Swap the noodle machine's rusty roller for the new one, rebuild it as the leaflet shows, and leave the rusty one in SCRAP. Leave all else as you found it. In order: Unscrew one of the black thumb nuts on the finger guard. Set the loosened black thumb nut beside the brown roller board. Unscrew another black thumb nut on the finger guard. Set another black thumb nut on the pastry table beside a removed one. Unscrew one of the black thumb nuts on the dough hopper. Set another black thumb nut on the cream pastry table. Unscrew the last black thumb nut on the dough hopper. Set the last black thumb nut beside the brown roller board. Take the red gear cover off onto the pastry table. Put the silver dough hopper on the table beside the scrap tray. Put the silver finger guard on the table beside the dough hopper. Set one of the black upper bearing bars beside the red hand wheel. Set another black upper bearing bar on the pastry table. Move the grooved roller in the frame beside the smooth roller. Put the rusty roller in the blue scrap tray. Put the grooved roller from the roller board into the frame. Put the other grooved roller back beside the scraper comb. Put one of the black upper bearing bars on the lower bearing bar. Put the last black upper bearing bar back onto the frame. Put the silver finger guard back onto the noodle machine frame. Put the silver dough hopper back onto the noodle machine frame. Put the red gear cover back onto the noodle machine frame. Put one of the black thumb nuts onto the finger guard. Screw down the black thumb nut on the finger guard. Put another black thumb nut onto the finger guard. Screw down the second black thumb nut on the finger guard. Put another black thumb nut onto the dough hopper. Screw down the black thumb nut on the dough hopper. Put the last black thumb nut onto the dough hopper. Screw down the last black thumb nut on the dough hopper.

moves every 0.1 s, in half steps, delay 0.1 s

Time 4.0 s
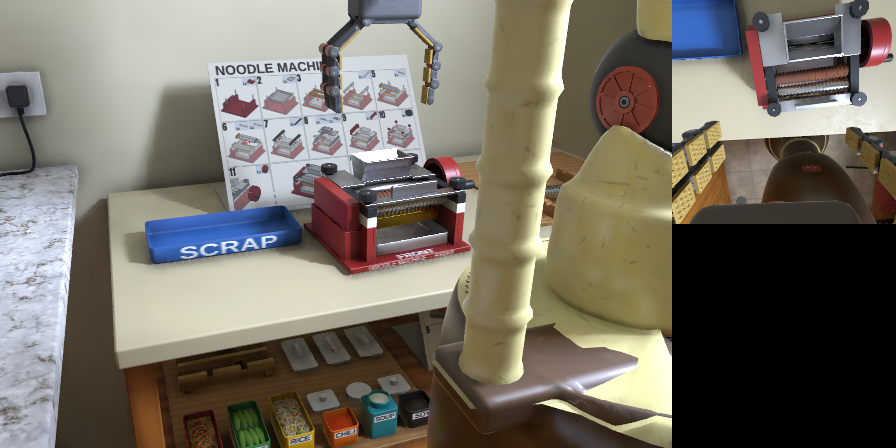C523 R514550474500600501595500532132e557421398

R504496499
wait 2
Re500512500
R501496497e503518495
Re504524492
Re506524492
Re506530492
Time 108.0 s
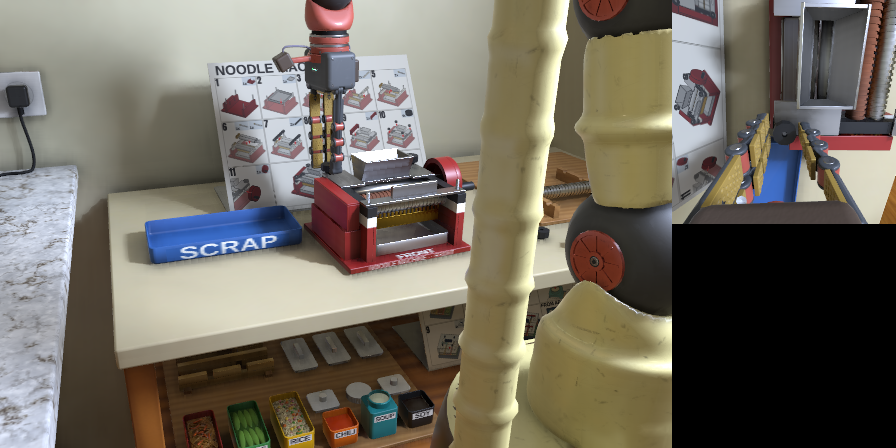C523 R496578506500600499535499406034e543467423

R503496497502618499487
R503496497502620499500
R504496499500612500500
R502498499500574500500
hold
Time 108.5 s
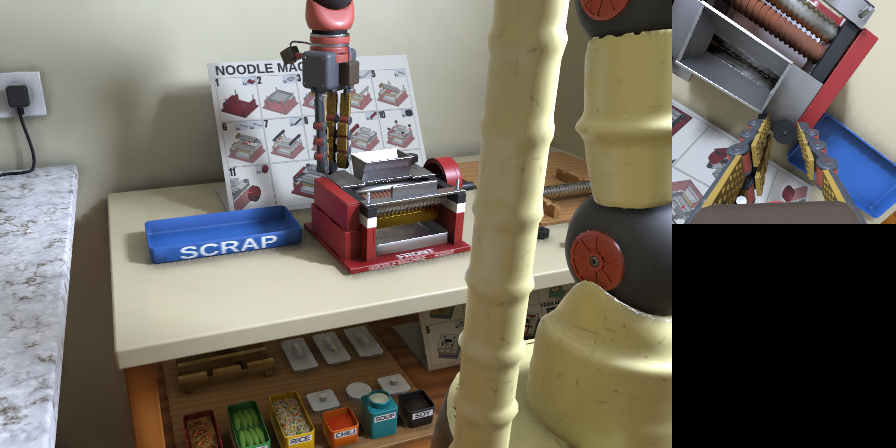C523 R496578506499600500441499419029e544467422

hold
hold
hold
hold
R503496501500454500500
R503496501500408500500
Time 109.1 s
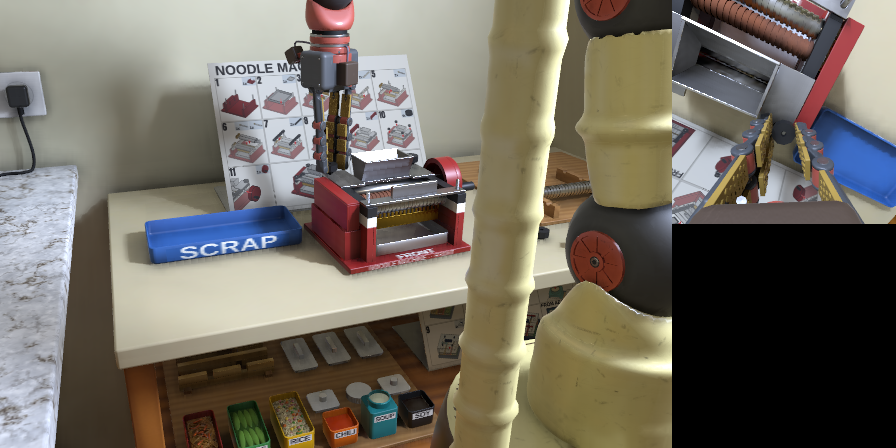C523 R496578506500600499443499418026e543467423

R503496501501380502500
R503496501501378502500
R503496501501378502500
R503496501501378502500
R503496501499378503500
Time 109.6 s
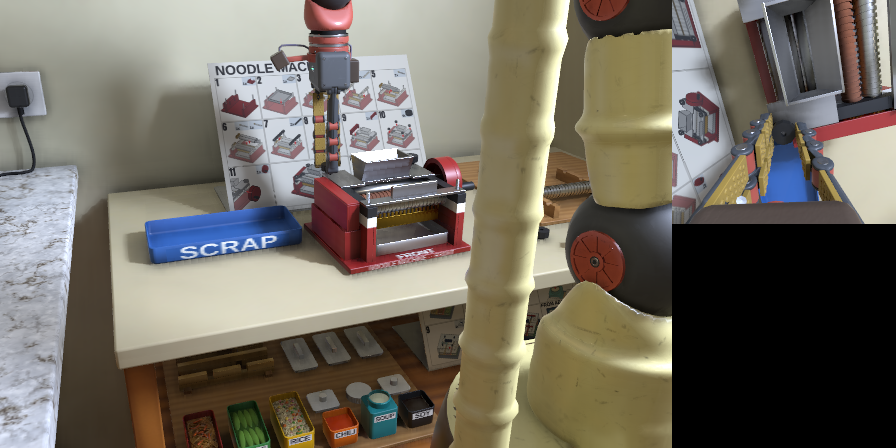C523 R496578506501600500531500405026e543467423

R503496501499378503500
R502496499499378503500
R502496499501378502500
R502496499501378502500
R502496499501380502500
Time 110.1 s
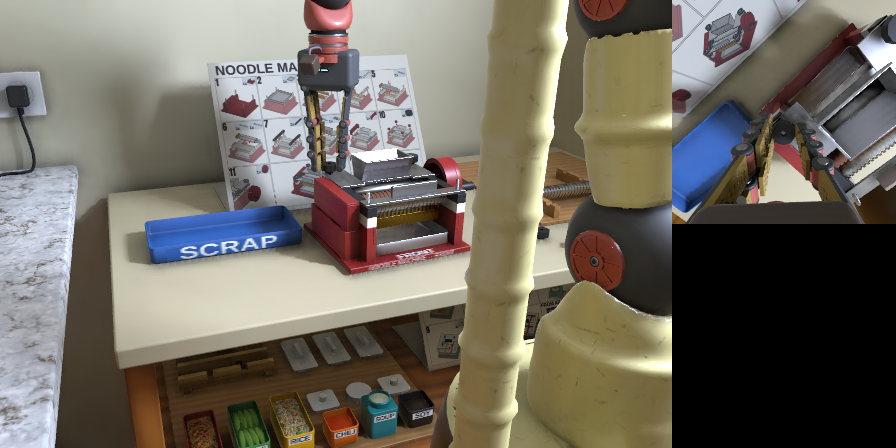C523 R496578506501600500599499489026e543467423

R502496499499382503500
R504496499499382503500
R504496499499380503500
R504496499499380503500
R504496499499380503500
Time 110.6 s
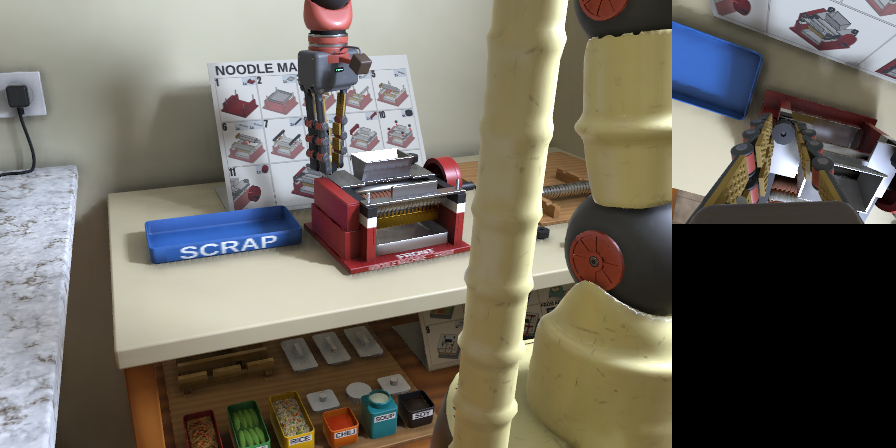C523 R495578506500600500560499580026e543467422

R504496499499382503500
R504496499500382500500
R504496499500380500515
R504496499500380500508
R506496498500388500500
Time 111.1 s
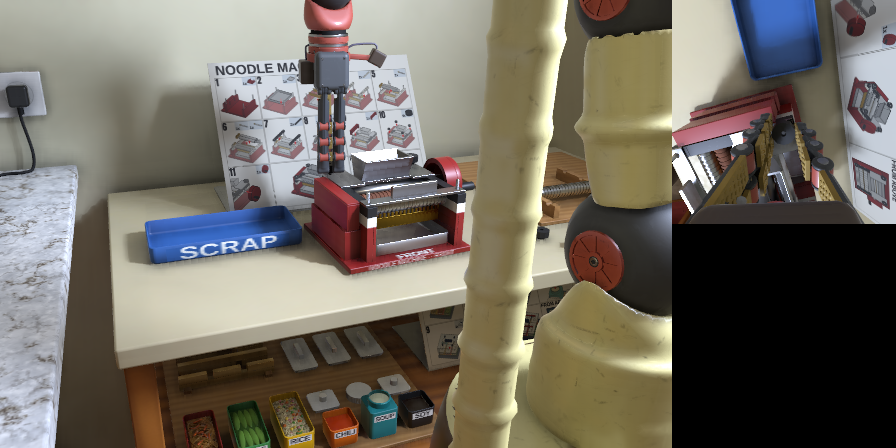C523 R495578506500600500472500596026e543467422

R504496501500426500500
R502498499500476500500
R501498497500540500500
R501498497500588500500
R503496497500614500500
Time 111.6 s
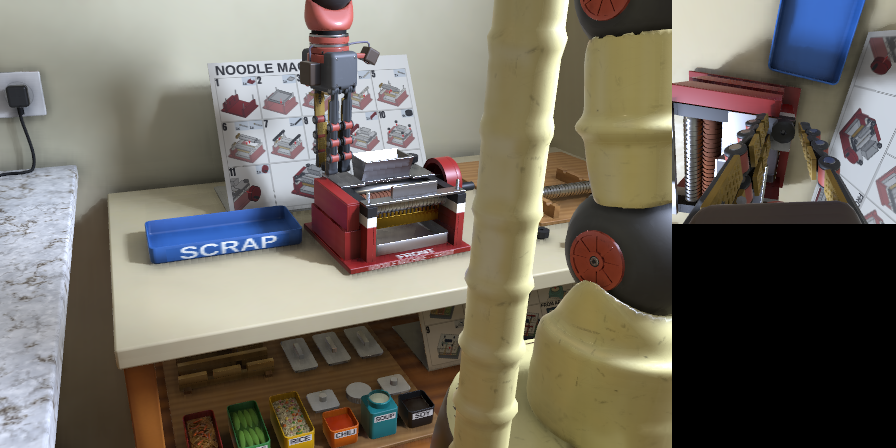C523 R496578506500600500450500587034e543467422

R504496499500620500500
R504496499501620497500
R502496499501620497500
R502496499499620498500
R502498499500620500500
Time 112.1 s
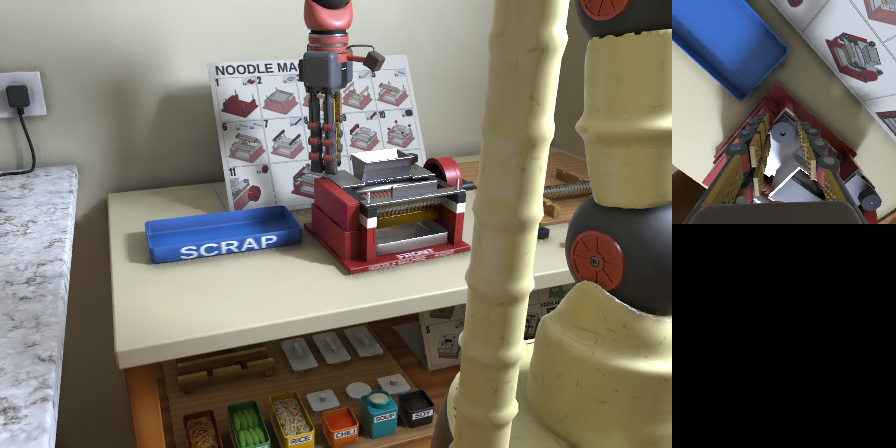C523 R495578506501600500558500582034e543467422

R504498499500618500500
R503496497502618499500
R503496497502620499500
R501496497500620500500
R502498499500618500500
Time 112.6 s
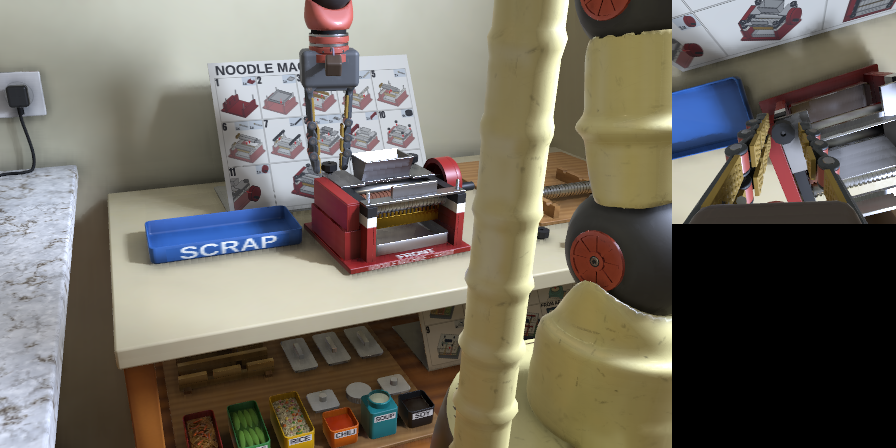C523 R496578506500600500600500492034e543467422

R503496501499618498500
R504496499499620498500
R503496497500620500500
R503496497502620499500
R501496497502618499500
